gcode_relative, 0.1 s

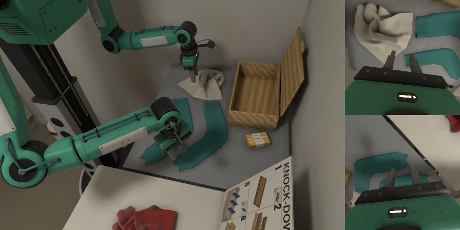R 499 -180 917, 4 6 -100, -61 -79 -7, 40. L 470 210 936, 10 -1 -99, 5 -100 1, 40. Camera 706 -623 1616, -29 63 -72, 95 28 -13

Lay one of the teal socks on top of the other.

T2 G91 G1 X9.4 Y-7.4 Z-2.7 A-0.6 B0.5 C1.5 S39.7
